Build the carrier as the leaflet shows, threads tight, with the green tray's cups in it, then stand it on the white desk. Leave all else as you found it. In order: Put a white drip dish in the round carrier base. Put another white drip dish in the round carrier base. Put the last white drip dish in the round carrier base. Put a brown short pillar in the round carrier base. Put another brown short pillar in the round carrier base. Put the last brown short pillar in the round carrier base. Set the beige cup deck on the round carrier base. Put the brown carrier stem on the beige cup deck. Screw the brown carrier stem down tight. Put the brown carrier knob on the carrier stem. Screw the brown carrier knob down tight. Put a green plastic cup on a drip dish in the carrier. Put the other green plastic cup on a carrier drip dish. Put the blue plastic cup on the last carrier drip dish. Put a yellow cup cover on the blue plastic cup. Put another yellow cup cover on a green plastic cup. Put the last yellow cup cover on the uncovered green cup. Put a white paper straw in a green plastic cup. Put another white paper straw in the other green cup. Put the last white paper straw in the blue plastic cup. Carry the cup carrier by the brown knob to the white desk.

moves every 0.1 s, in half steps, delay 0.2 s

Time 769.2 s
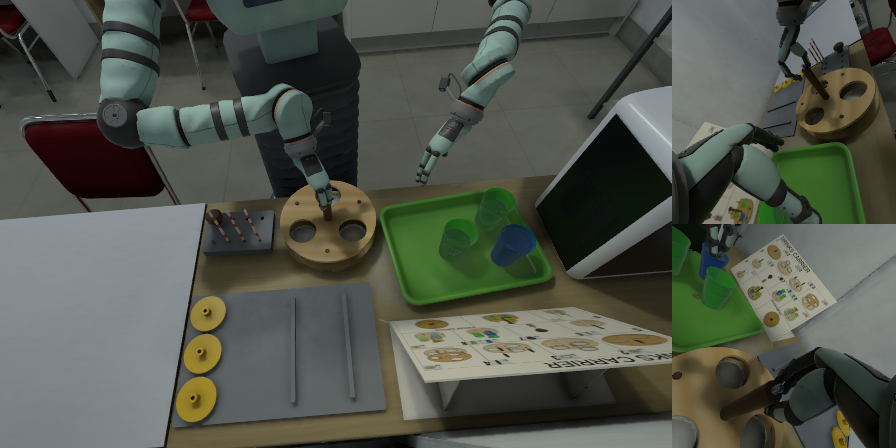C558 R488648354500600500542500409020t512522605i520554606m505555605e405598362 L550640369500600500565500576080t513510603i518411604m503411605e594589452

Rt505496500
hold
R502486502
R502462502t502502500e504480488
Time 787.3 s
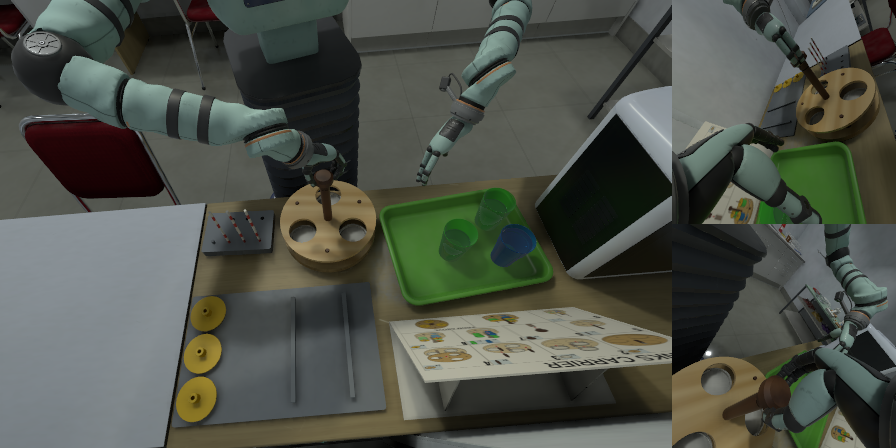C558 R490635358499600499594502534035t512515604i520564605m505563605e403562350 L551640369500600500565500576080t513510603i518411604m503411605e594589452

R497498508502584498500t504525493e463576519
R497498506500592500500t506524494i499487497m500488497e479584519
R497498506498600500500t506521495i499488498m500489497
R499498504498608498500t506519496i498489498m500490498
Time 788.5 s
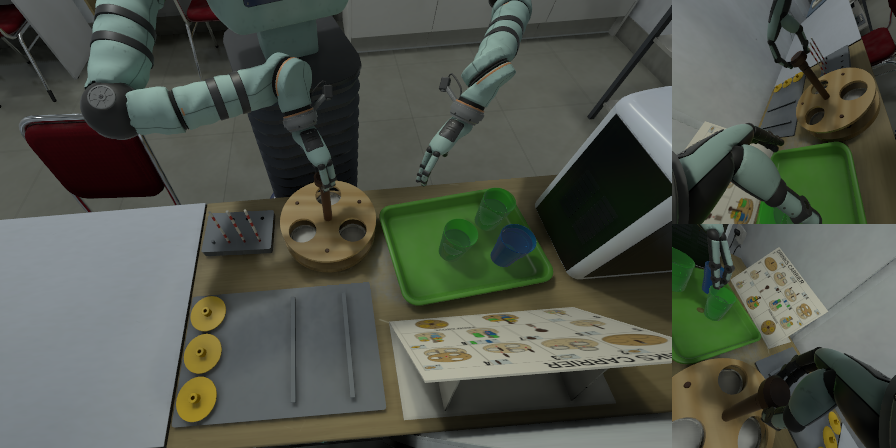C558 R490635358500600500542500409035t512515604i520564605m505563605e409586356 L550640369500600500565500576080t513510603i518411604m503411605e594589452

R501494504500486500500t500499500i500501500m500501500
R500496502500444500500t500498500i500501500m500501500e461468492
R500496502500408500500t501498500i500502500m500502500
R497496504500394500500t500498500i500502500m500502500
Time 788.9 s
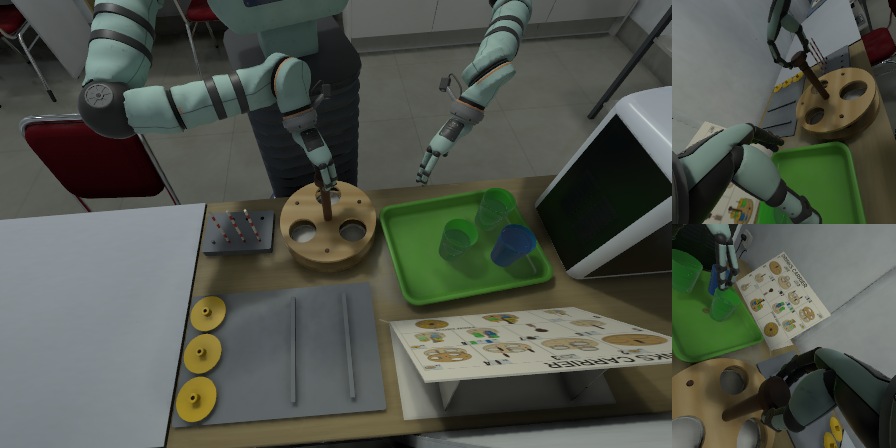C558 R490635358499600500558501419039t512513605i520565606m505565606e405583355 L551640369500600500565500576080t513510603i518411604m503411605e594589452

R495496503502392498500t500495500i500505500m500505500
R496496501502400498500t500496500i500503500e488422484
R498496500502410498500i500502500m501503499
R501494496502416498500m501501500
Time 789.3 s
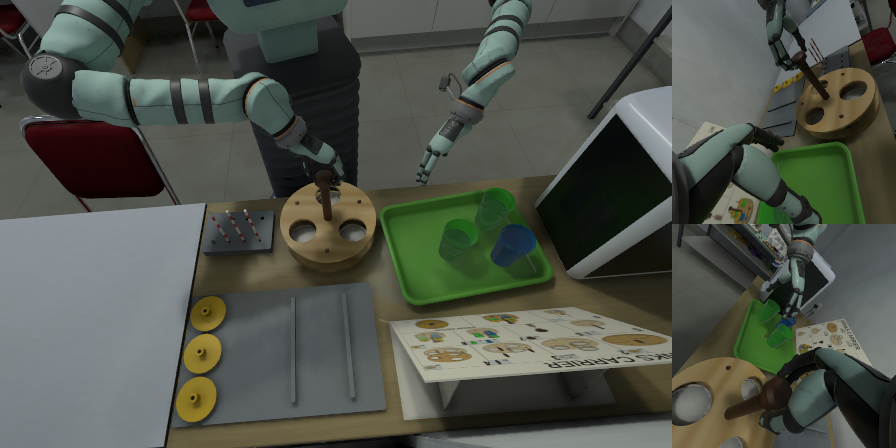C558 R490635359498600500599502484047t512509605i520569606m505569606e398569352 L550640369500600500565500576080t513510603i518411604m503411605e594589452

R501494494500420498500
R500496500500418498500
R499496504502406500500m500499500
R497496504502396500500t501500500
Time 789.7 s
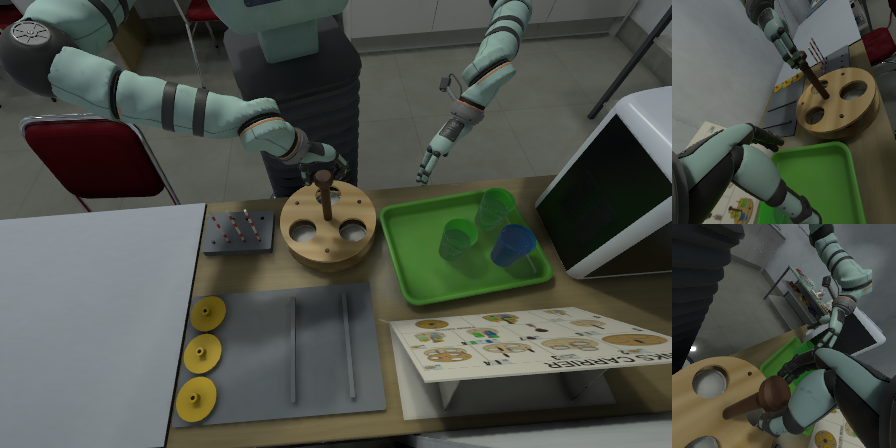C558 R490635358499600499589501545049t512509605i520569606m506570606e403563350 L551640369500600500565500576080t513510603i518411604m503411605e594589452

R500496502502392500500
R500498502502390500500
R499498504500390502500
R500496502498392502500
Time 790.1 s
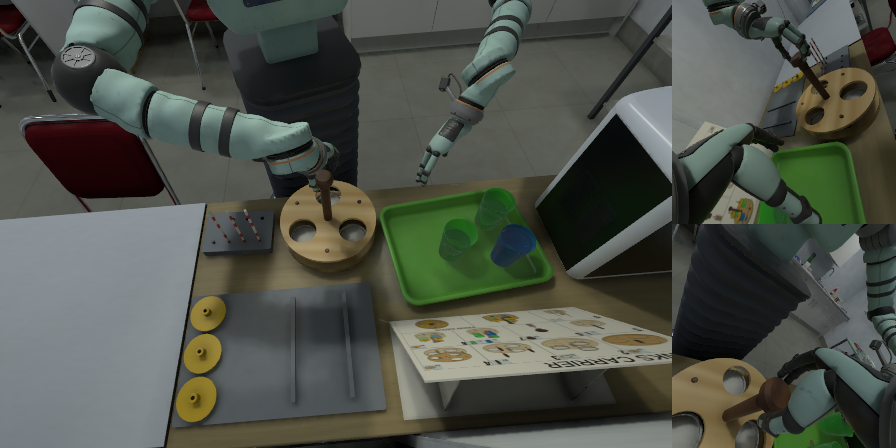C558 R490635358501600500528499596048t513509605i520569606m506570606e418570350 L550640369500600500565500576080t513510603i518411604m503411605e594588452

R498496502498392502500e593488516
R496498501498390502500
R496498501498390502500
R498498500496392501500t500503500i500497500m500497500
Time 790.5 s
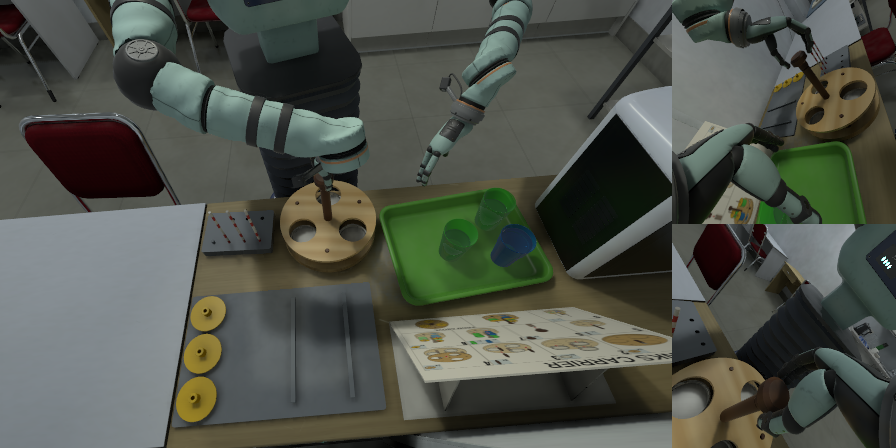C558 R490635359501600501457500590048t513508605i520569606m506570606e433569352 L551640369500600500565500576080t513510603i518411604m503411605e594588452

R498498500496392501500t500505500i500495500m500494500
R496498499498398502500i500495500
R496498499498436502500t500505500i500495500m500494500
R498498500496486499500t500504500i500496500
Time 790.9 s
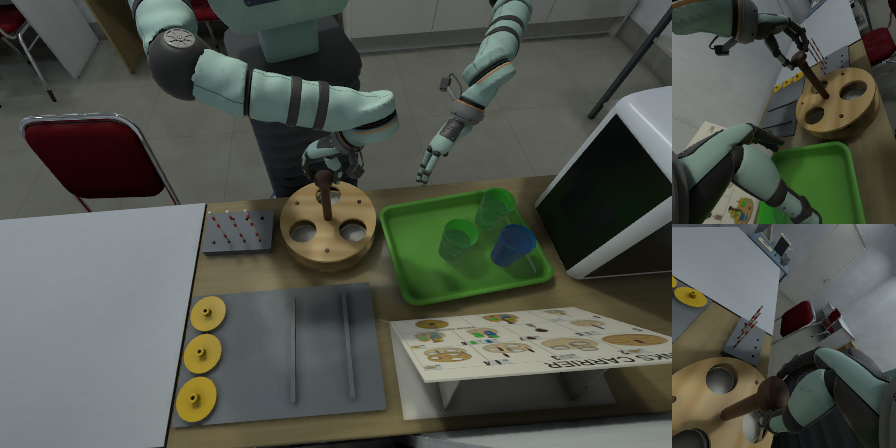C558 R490635359500600501402500521040t513512605i520565606m506565606e445569356 L551640369500600500565500576080t513510603i518411604m503411605e594588452

R498498500498544500500t499500500i500499500m500499500
R498498500498588500500t500512498i499493499m500494498
R498498500498604500500t502524494i498488497m499488496
R496498499500608500500t504530491i498484496m499485494
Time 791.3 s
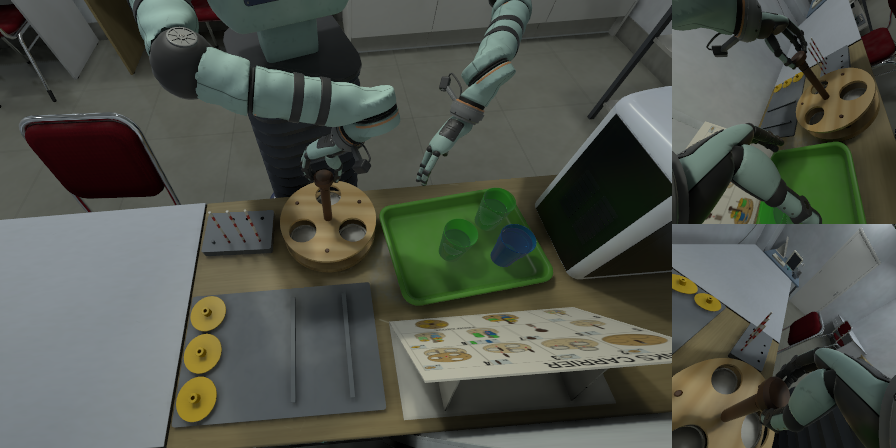C558 R490635359500600500407500536038t512513605i520564606m506563606e445568356 L551640369500600500565500576080t513510603i518411604m503411605e594588452

R496498501500610500500t504527492i499486497m499486495
R496498501500610500500t504526493i499485497
R496496501500610498500t503524494i499487497m500487496
R496496501500610498500t503520495i498489498m500489497e409504486
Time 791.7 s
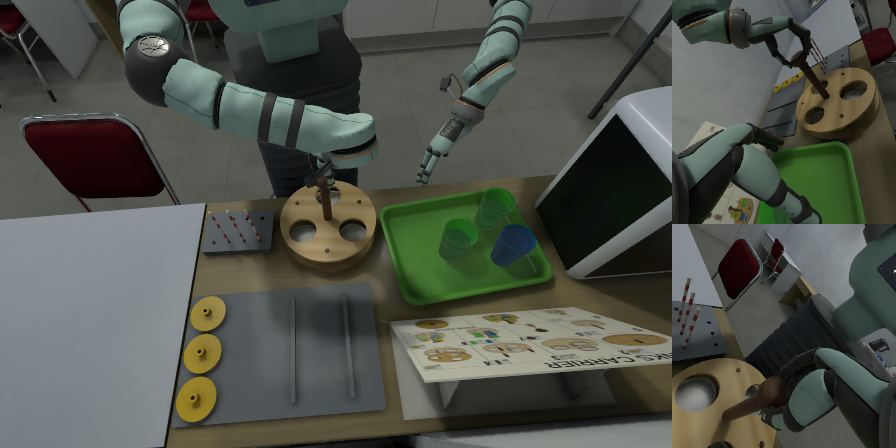C558 R490635359499600499472500596034t512515604i521562605m505562605e433570352 L551640369500600500565500576080t513510603i518411604m503411605e594588452

R496498501500610498500t503516497i498491498m500492498
R496498501500610498500t503512498i499493499m500494499
R494498501500610498500t502510499i500495499m500495499e415484499
R494498501500608498500t502509499
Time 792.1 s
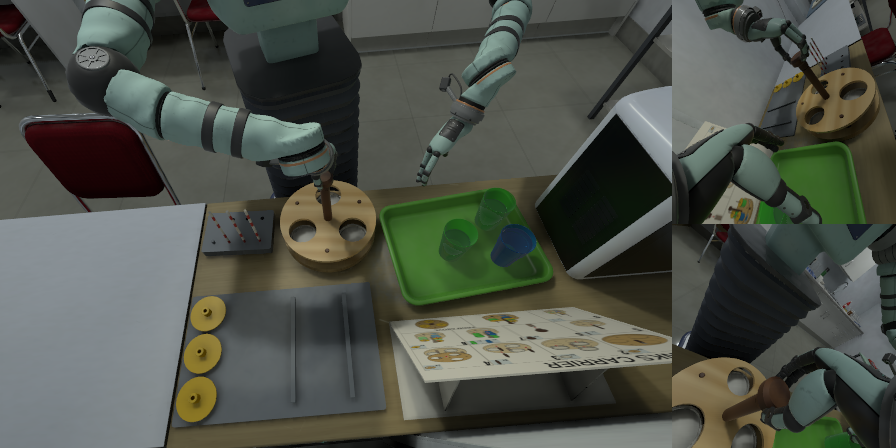C558 R490635358499600499553501585035t512514605i520562605m505562605e413570350 L551640369500600500565500576080t513510603i518411604m503411605e594588452

R496498501500596498500t503511498i499494499
R496498501500584498500t503514498i499492499m500492498
R495498505502578498500t503517496i499491498m500491497e482480501
R495498507502580498500t502519496i499489498m500490497e466546513
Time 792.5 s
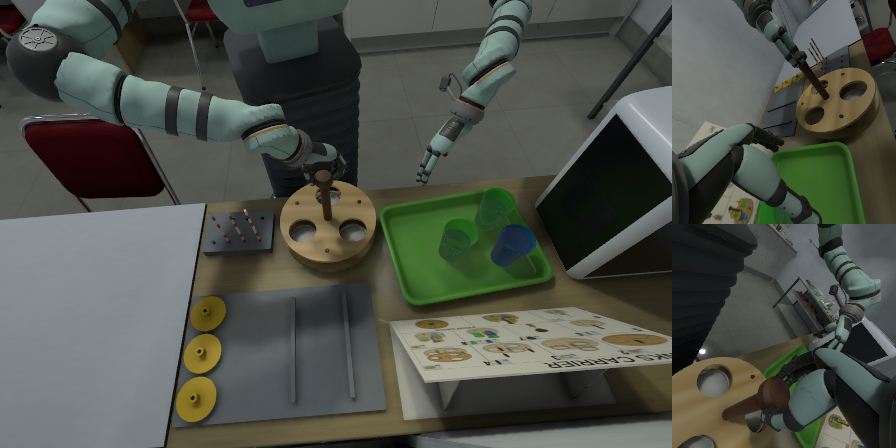C558 R490635358499600499596502527036t513515605i520563605m505562605e403561350 L551640369500600500565500576080t513510603i518411604m503411605e594589452

R495498507500586500500e464588521
R495498503498596500500t504519496
R497498504496604497500t505518496
R499496506496608497500
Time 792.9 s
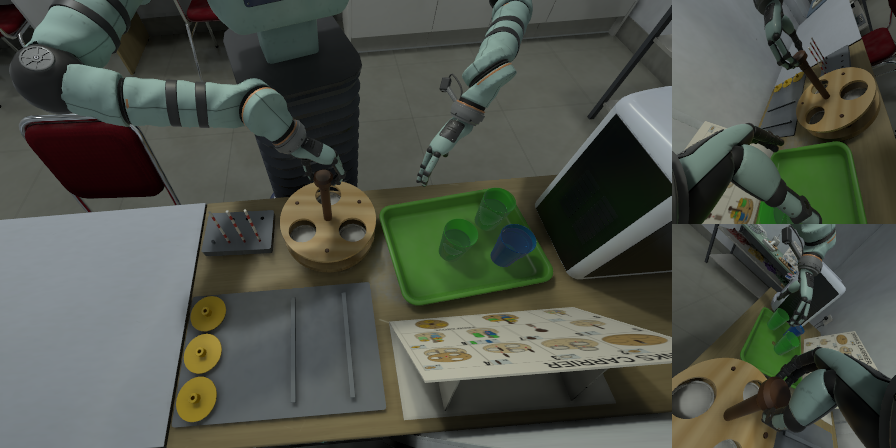C558 R490635358498600501593502462035t512515604i520563605m505562605e398574353 L551641368500600500565500576080t513510603i518411604m503411605e594589452

R499496504498610500500
R501496504498576500500
R501496504496532499500
hold
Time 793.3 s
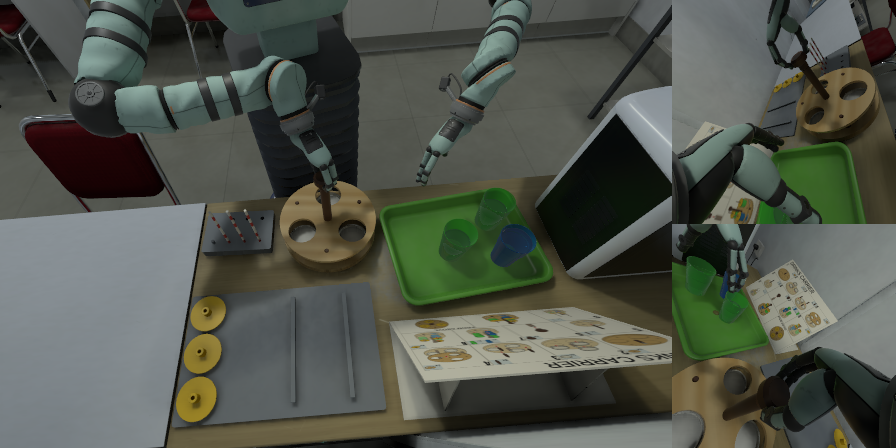C558 R490635358500600501544501410035t513515604i520563605m505562605e408586356 L551640369500600500565500576080t513510603i518411604m503411605e594589452

hold
R499494504t503516497i499491498m500492498 L481508503500504500500t500499500i500501500m500501500
R499494504500492500500t501507499i499496499m500496499 L463520502500506500500t500494501i500506501m500507500
R499494504500454500500t500499500i500501500m500500499e467472491 L457524504498508500500t500488501i500511501m500512500
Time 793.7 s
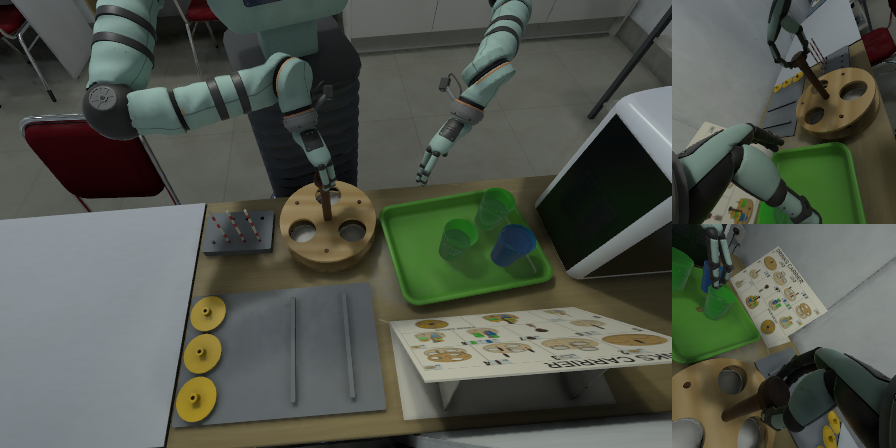C558 R490635358500600500541500409035t513515604i520563605m505562605e409587356 L550641369500600500565500576080t513510603i518411604m503411605e594588452

R499494504500412500500m500501500 L455524503498510500500t500485501i500514501m500512500
R497496504500394500500t500498500i500501500m500501500 L453524503500510500500t500488500i500512500m500512500
R497496504502392498500t500498500i500502500m500502500 L453524503500508500500t500489500i500511500m500512500
R497496504502398498500t500496500i500504500m500503500 L457524504500508500500t500488500i500510500m500512500
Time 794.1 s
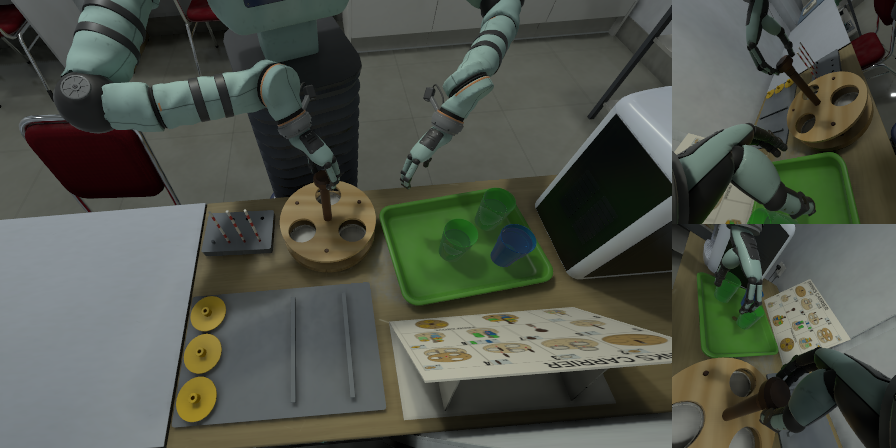C558 R490635358498600500583501444039t513513604i520565605m505565606e399578354 L539648369500600500571500570057t513495605i518427606m504425605e590595448

R498496502502408498500t500496500i500505500m500505500e511418481 L463522502500508500500t500498500i500501500m500502500
R498496500502414498500i500503500 L465520503500508500500t500490499i500505499m500502499
R501494496500418498500t500499500e526474492 L465518503498510500500t500499500i500503500m500503500
R502494498500416498500m500500499 L463518502498510500500t500496500i500505500m500505500
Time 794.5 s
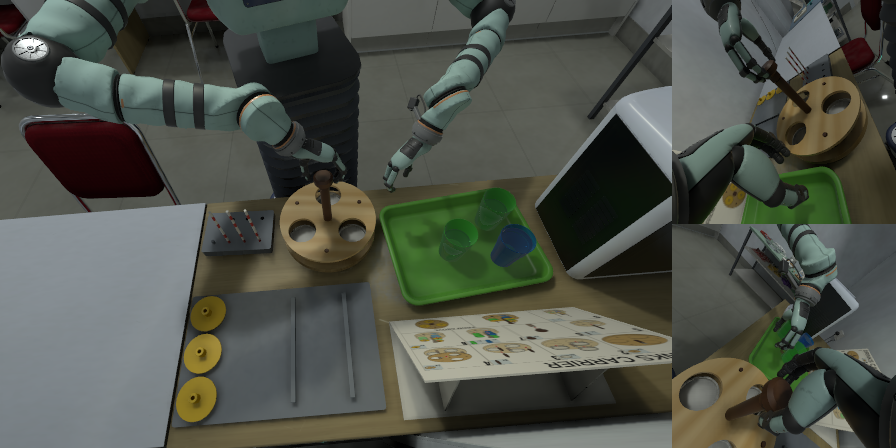C558 R489635359499600500599501513048t513509604i520570605m505570606e400563351 L531653369500600500575500566040t513486605i518434605m504433605e586600445

R500496502502406500500m500499500 L459522504500510500500i500503500m500504500
R498496502502396500500 L457524502500510500500t501490498i500506499
R499496504502390500500 L455524501500512500500t500499500i500501500
R501496504500390500500 L455526503500512500500t500494499i500505500m500503500
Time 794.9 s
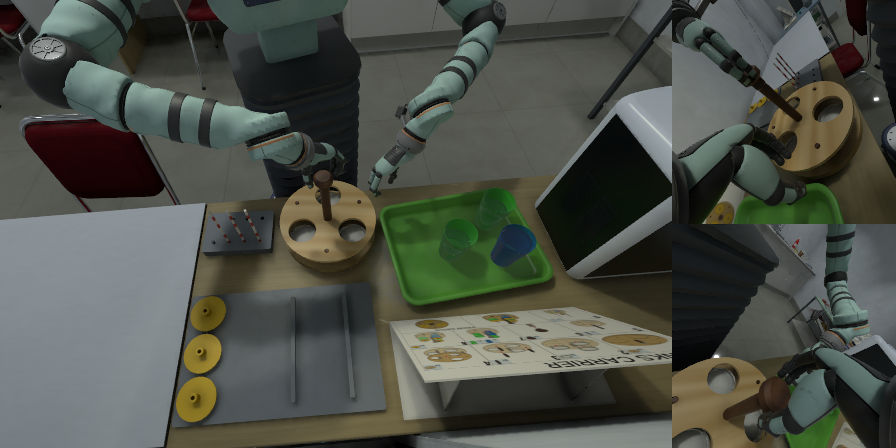C558 R489635358500600499567501575048t513509604i520570605m505570605e408568350 L522659369500600500580500560029t513481604i518440605m504438605e581604442

R502498502500390500500 L455524505500512502500t499503500i500498500m500501500
R500498502500390502500e597494511 L457524506500512500500t500503500i500498500
R497498504498390502500 L467526503498510500500t500504501
R498498502496390501500 L481530503
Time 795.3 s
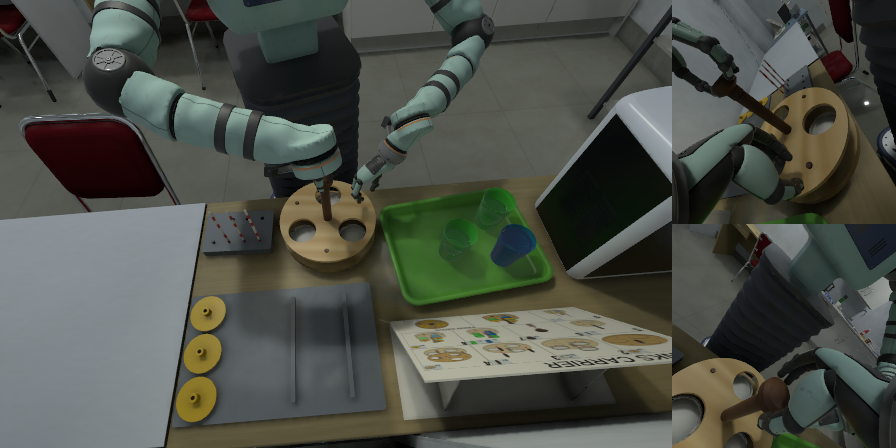C558 R490635358501600501489499599048t513509604i520570605m505569606e428570351 L512665370500600500586500552027t513480604i518440605m504440605e575608438

R498496502496392501500 L490524502
R498496502495392503500t500502500i500498500m500497500 L496518501
R498498500496390501500t500505500i500495500m500495500 L498516500
R498498500498394502500t500505500m500495500 L500514502
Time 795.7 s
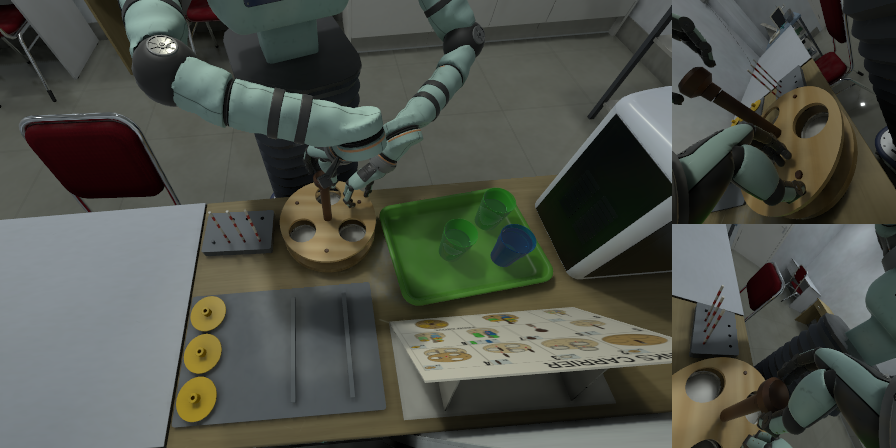C558 R490635359501600501419500559047t513509604i520569605m505569606e442569355 L510671370500600500587501550030t513482605i518439605m504439605e571611438

R498498500498432502500t500505500i500495500m500494500 L500508502
R498500500496480501500t500501500i500495500
R498500500498536500500t500507499i499497499m500497499
R498500498498584500500t501518496i499493498m500493497
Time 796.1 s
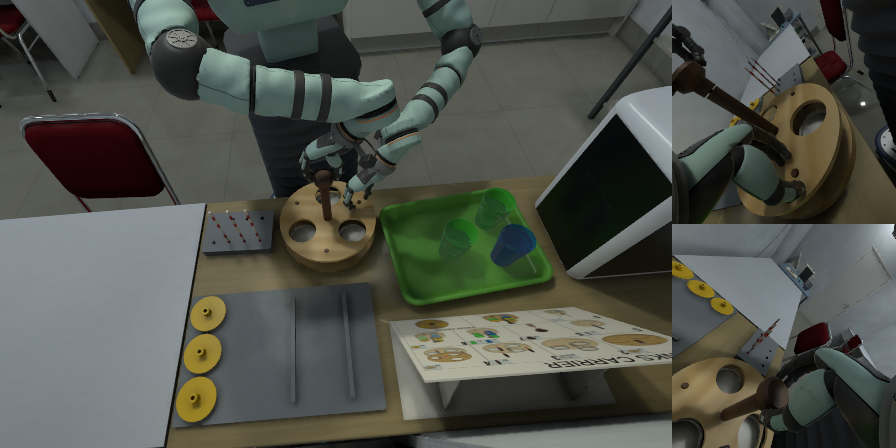C558 R490635359500600500401500514038t513513605i520564606m505563606e445569356 L510672370500600499587500550030t513482604i518439605m504439605e571611438

R498498498500604500500t503528492i498488497m500489495
R498498498500608500500t504531490i498486497m500487495
R496498499500610500500t505532490i498484496m500485495
R494496499500610500500t504530491 Lt499500500
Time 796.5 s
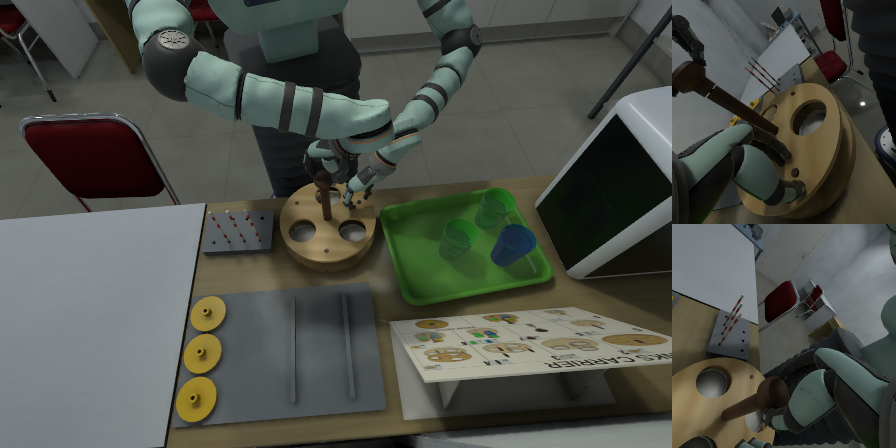C558 R490635359500600500434500575034t512516604i520563605m505562605e440569354 L510672370500600500587500550030t513482604i518439605m504439605e571611438

R494498499500610500500t504527492i499486497m500487496e418504481
R496498499500610500500t505523494i499489498m500490497
R496498501500610498500t505518496i499492499m500492498
R494498501500610498500t505515497i499493499m499494498
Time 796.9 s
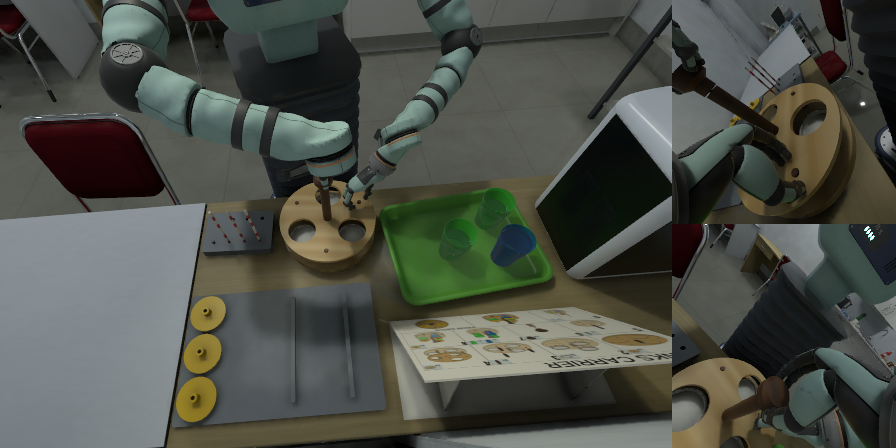C558 R490635359499600499502501600034t510515604i520562605m505561605e428570351 L510672370500600500587500550030t513482604i518439605m504439605e571612438

R494498501500610498500t504513498i499494499m500495499e411484501 Lt499500500
R496498501500608500500t504511498i499494499m500495499
R496498501500598498500t504513498i499493499m500494499
R495498503500584498500t504517497i499491499m500492498 Li500500501
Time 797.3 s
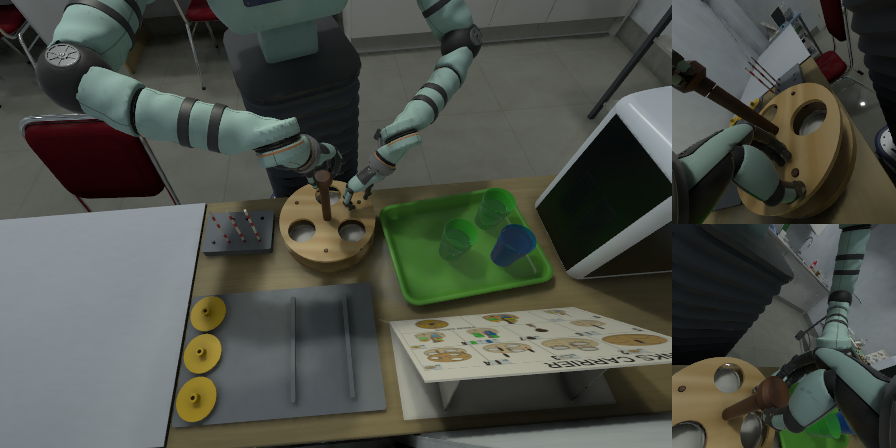C558 R490635358498600499582502558035t512515604i520563605m505562605e405566350 L510672370500600500587500550030t513482604i518440605m504439605e571611438

R497498506502578498500t504521495i499489498m500490497e480478501
R499498508502580498500t504522495i498488498e468540511 Lt499500501
R499498508500584500500t504521495e466584521
R499498506498594500500t505520495i499490498 Li500499500
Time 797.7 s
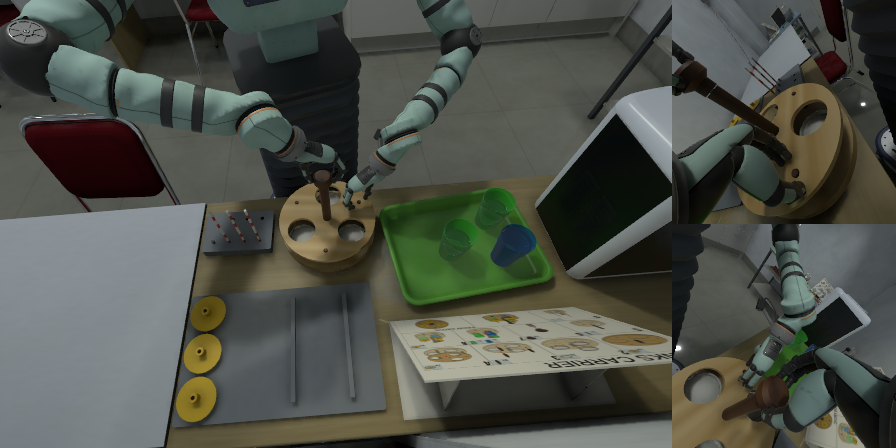C558 R490635358499600500600501507035t512515604i520563605m505562605e401561350 L509672370499600499587501550030t513483604i518440606m504439605e571612438

R501498504498604500500t505519496m500492498 Li500498500
R503498505498610498500t504518496i499490498
R504498503496610499500t503517496i499491498m500493498
R506496503496580499500t503516497
